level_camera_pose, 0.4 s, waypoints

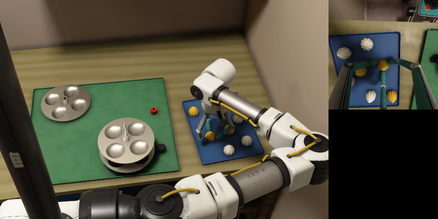R 165 1140 850, 0 100 0, -94 0 34, 37, tips 0 -25 200, 21 13 200, -21 13 199. Base. Camera 1164, 0 76 65, 100 -1 0
R541785463500600500406500534037t500500500i500500500m500500500 B500500500

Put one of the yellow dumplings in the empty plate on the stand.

R541785463500600500406500534016t500509498i490494497m511494498
